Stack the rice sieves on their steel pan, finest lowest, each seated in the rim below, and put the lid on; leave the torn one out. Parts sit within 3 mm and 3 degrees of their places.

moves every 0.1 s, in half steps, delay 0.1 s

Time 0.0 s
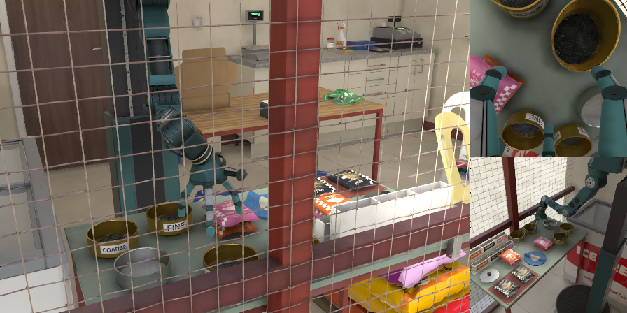C519 R483631521502600495416499445148t500416653i573542653m427542653e450571578

hold
R489500504498502499500t500506500i495497500m505497500
R474500510493504497500t500512500i490494500m510494500
R458498517487508494500t500511500i490494500m510494500
R447498524484510495500t500509500i491495500m509495500
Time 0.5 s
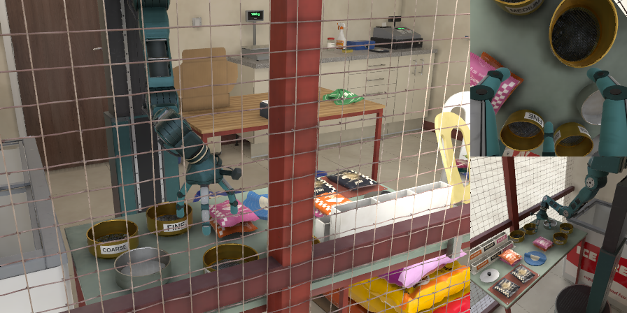C519 R480631522503600492415499447134t500425653i565538653m435538653e448573581

R438498529482512493500t500506500i491495500m509495500
R432500533479514491500t500505500i491495500m509495500
R431500537478514490500t500505500i491495500m509495500
R432500540476514491500t500507500i491495500m509495500
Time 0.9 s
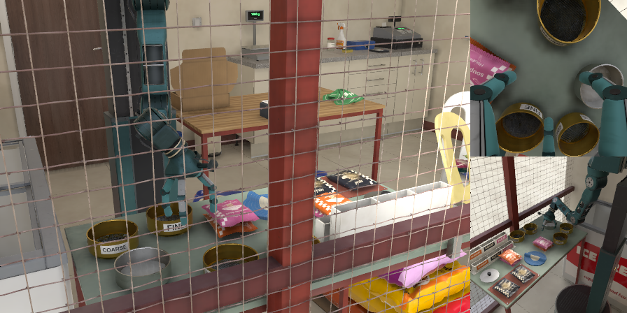C519 R467631528508597478411497455112t500433653i555532653m445532653e441581596

R434500544478514492500t500508500i490495500m509495500
R438500548478516492500t500508500i490494500m510494500
R442502553476516491500t500508500i490494500m510494500
R443504554476516491500t500508500i490494500m510494500
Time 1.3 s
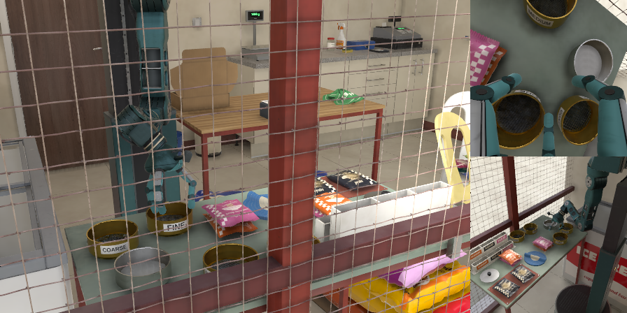C519 R454630537511591461406497465090t500442653i544525653m456525653e437586616

R444506553478514492500t500508500i490494500m510494500
R446508551478514492500t500508500i489494500m511494500
R451512551479514494500t500511500i489494500m511494500
R457514547482512493500t500512500i489493500m511493500
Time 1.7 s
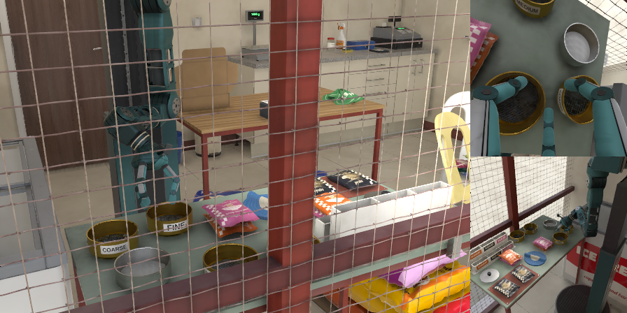C519 R442631548512583446403498475065t500452653i532518653m468518653e441586634

R463516542487510494500t500513500i489493500m511493500
R472518534490508497500t500513499i494497499m506497499
R484514523494506498500t500513499i495497499m506497499
R494506511497502500500t500513500
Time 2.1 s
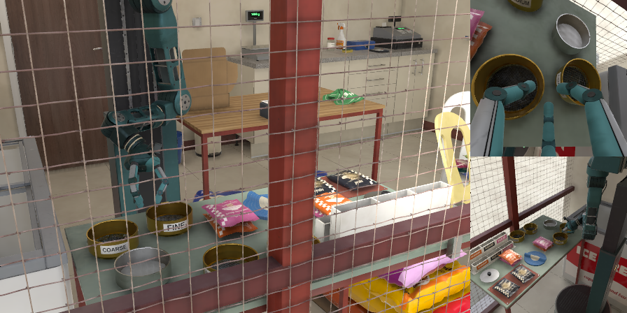C519 R435634555511577437402500482037t500468653i521512653m479512653e449584641

Rt500504498i491495497m509495497
Rt500501500i499499500m501499500
Rt500501500i499500500m501500500
R498512499t500509498i494496497m507496497
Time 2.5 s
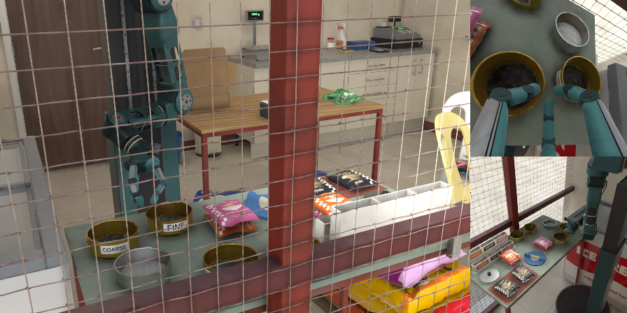C519 R435635556511577437402500482025t500475652i516509651m484509651e451583642

R498528499t500503501i502501501m498501501
R500544500t500503499i496498499m504498499
R500552500t500498501i505503502m495503502
R500552500
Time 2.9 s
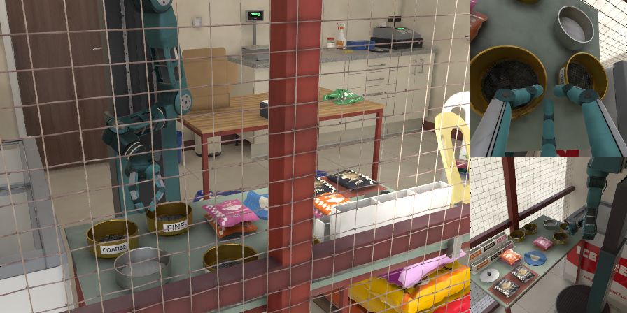C519 R435641556511577437402500482019t500480652i515509651m486508651e450584641

R500544500
R500530500t500499501
R499514502
hold
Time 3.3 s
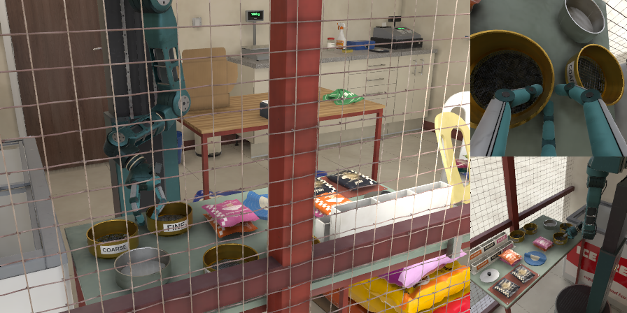C519 R435649556511576437402500482025t500479652i518511652m482510652e449584640

R500500500
Rt500501500
Rt500505500i497498501m503498501
Rt500505500
Rt500505500i496498500m504498500
Rt500505500i495497500m505497500
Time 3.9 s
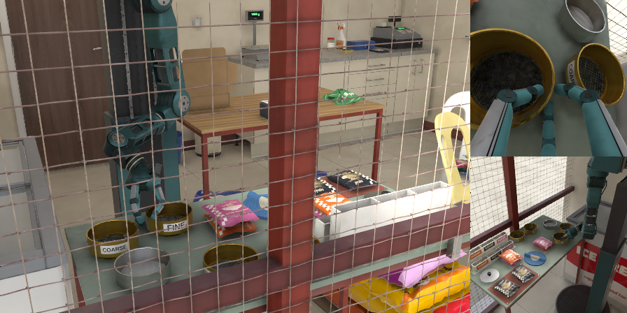C519 R435649556511577437402500482021t500482653i517510653m484509653e449584639

Rt500505500i495497500m505497500
Rt500505500i495497500m505497500
Rt500500499i495497499m505497499
Ri495497499m506497499
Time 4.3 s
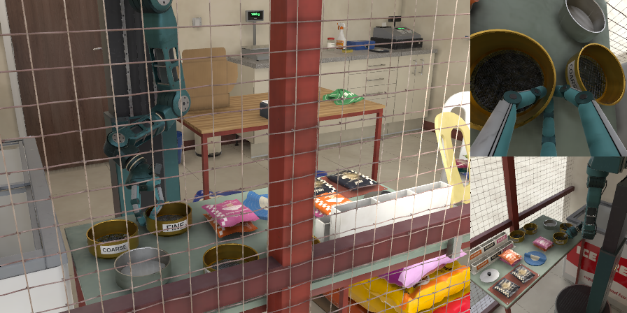C519 R435649556511577437402500482009t500488653i512507653m489506653e449584639

Ri495497500m501499500
Rt500499500
Ri499500499m502499499
Rt500509496i489494492m513492492
Rt500517491i480488484m523487484
Rt500521487i474485479m527484478
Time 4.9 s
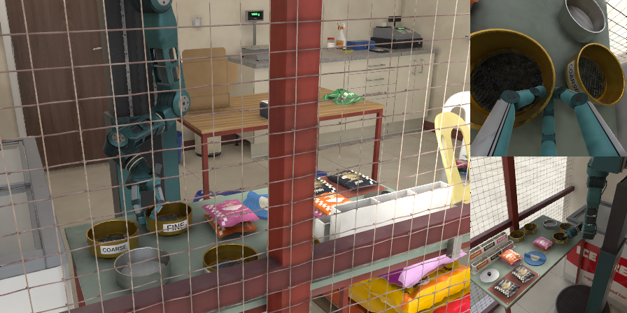C519 R435649556511577437402500482003t500486652i506504652m493504652e449584639

R500486500t500520488i475486480m526485479
R500462500
R500436497
R499414489
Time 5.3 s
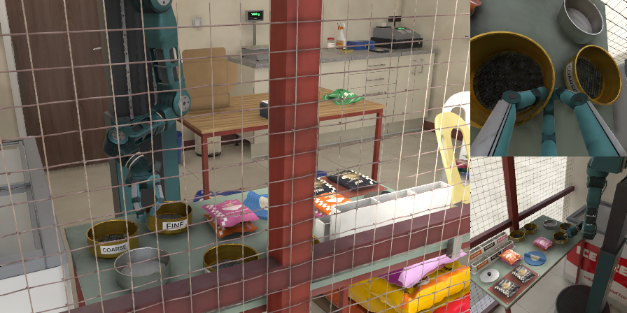C519 R435646556511577437402499482000t500488651i505503651m494503652e449584640

R496416463
R493436430500498497500
R490462402
R487482386500496497500
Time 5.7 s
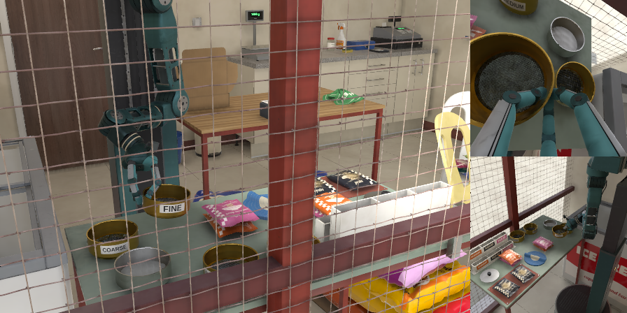C519 R434631549511577437402499482000t500489651i505503651m494503652e446585637

R486494383500496497500
R485496385
R485498388500498497500
R484498389500498497500
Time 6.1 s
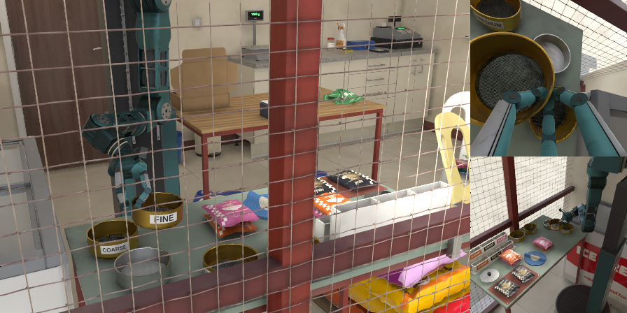C519 R432629525514577437402501480000t500489651i505503651m494503652e435586618

R483502394500498497500
R484508399500498497500
R487514415500498497500
R489514434
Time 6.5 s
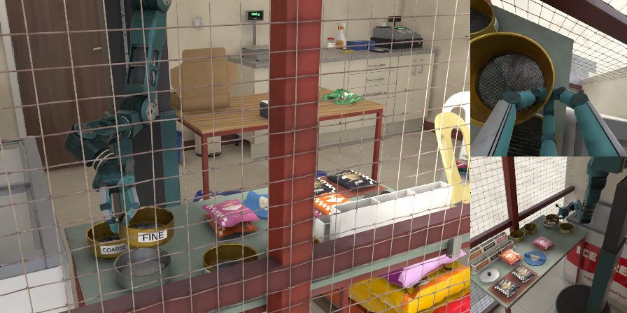C519 R428629503516577438402503478000t500489651i505503651m494503652e426580597

R493510461
hold
R500500500500498500500
hold
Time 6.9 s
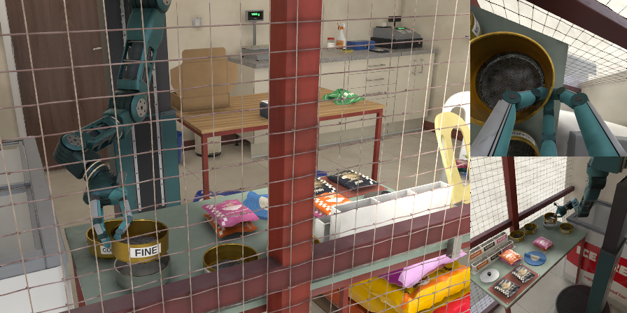C519 R427632493517576438403503478000t500489651i505503651m494503652e423575586

hold
R500502500501500498500
R500516500503500493500
R500530500504500488500
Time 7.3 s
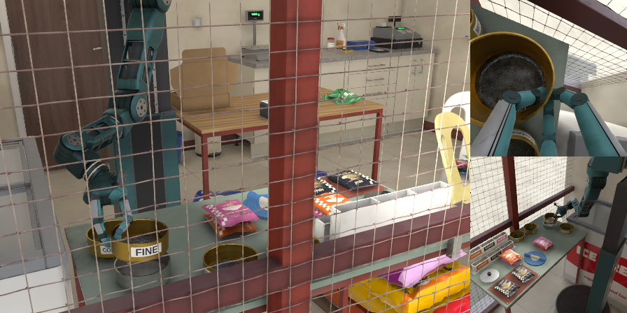C519 R427632494517577438403503477000t500489651i505503651m494503652e423575586

R499534502505500491500
R500530500
R500526500501500498500
R502522501
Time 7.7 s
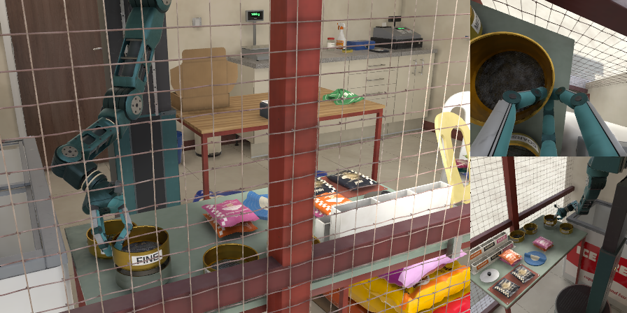C519 R427638494521577440403509477000t500489651i505503651m494503652e421572582

R499512502
R499504502
hold
hold
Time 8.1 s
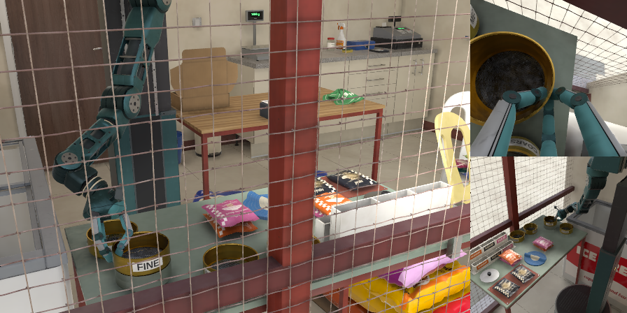C519 R427641494522577440403509477000t500489651i505503651m494503652e420571580

R500500500t500510495i487493491m514492491
Rt500501500i499500500m501500500
Rt500499500i501500500m499500500
Rt500499500i501501500m499501500
